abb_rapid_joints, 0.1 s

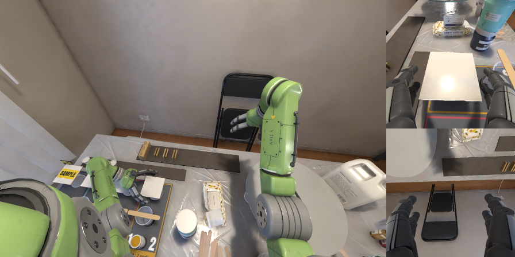R joints -3 -13 94 51 121 146 35, 553 -170 382, 34 2 -94, 0 100 2, 126, tips 18 -74 147, 18 74 147, -18 74 147, -18 -74 147. L joints 44 -25 75 27 97 -148 20, 346 264 102, 0 -77 -64, -100 -1 1, 126, tips 18 71 147, 18 -71 147, -18 -71 147, -18 71 146. Torso joints 752. Base. Camera 110 12 856, 65 9 -75, 14 -99 0
T_ROB_R: MoveAbsJ [-3.4,-12.8,93.7,50.9,121.4,145.8,34.9], vmax, fine, tool0;
T_ROB_R: g_MoveTo 126.1;
T_ROB_R: Set_thumb [18.4,-73.9,146.7];
T_ROB_R: Set_index [18.4,73.7,146.7];
T_ROB_R: Set_middle [-18.4,73.7,146.7];
T_ROB_R: Set_ring [-18.4,-73.7,146.7];
T_ROB_L: MoveAbsJ [44.5,-25.4,75.4,27.5,96.7,-147.8,19.8], vmax, fine, tool0;
T_ROB_L: g_MoveTo 126.1;
T_ROB_L: Set_thumb [18.0,71.3,146.7];
T_ROB_L: Set_index [18.4,-70.8,146.9];
T_ROB_L: Set_middle [-18.4,-71.2,146.7];
T_ROB_L: Set_ring [-18.4,71.4,146.4];
Set_torso [751.5];
Set_base [0.0,0.0,0.0];

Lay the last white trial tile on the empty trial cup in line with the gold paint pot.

T_ROB_R: Set_index [18.4,73.6,146.7];
T_ROB_R: Set_middle [-18.4,73.6,146.7];
T_ROB_R: Set_ring [-18.4,-73.6,146.7];
T_ROB_L: MoveAbsJ [47.6,-22.3,81.5,19.3,100.9,-154.5,23.5], vmax, fine, tool0;
T_ROB_L: Set_index [18.4,-71.0,146.8];
T_ROB_L: Set_middle [-18.4,-71.6,146.3];
T_ROB_L: Set_ring [-18.4,71.1,146.5];
Set_base [-0.1,-0.1,0.0];
